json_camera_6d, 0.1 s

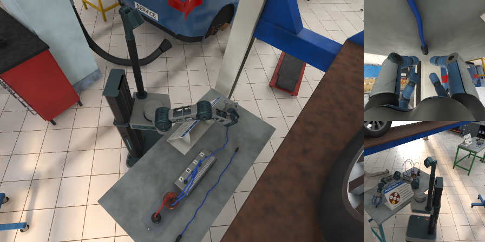R 380 -112 1615, 12 -27 95, -57 -81 -16, 45, tips 0 -32 158, 31 0 158, 0 32 157, -32 0 157. Base. Camera 1363, 4 -51 -86
{"arm": {"position": [0.380, -0.112, 1.615], "rotation": [-0.812, 0.525, 0.257, -0.571, -0.806, -0.158], "gripper": 0.045, "thumb": [0.000, -0.032, 0.158], "index": [0.031, 0.000, 0.158], "middle": [0.000, 0.032, 0.157], "ring": [-0.032, 0.000, 0.157]}, "base": [0.000, 0.000, 0.000]}

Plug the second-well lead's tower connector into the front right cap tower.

{"arm": {"position": [0.379, -0.108, 1.621], "rotation": [-0.812, 0.524, 0.256, -0.570, -0.807, -0.157], "gripper": 0.044, "thumb": [0.000, -0.032, 0.158], "index": [0.032, 0.000, 0.158], "middle": [0.000, 0.032, 0.157], "ring": [-0.032, 0.000, 0.157]}, "base": [0.000, 0.000, 0.000]}
